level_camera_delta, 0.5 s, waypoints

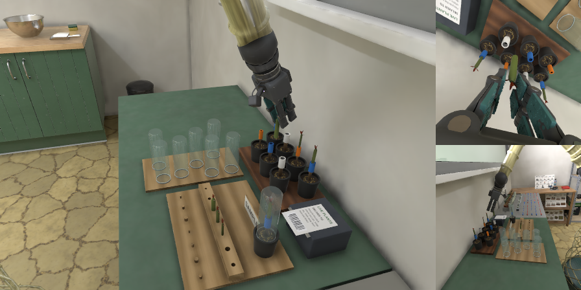R 182 386 730, 41 88 23, -50 0 87, 19. Base. Camera 644, 1 55 83, 100 -1 0

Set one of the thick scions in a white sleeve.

R556523601501499500499 B500500500
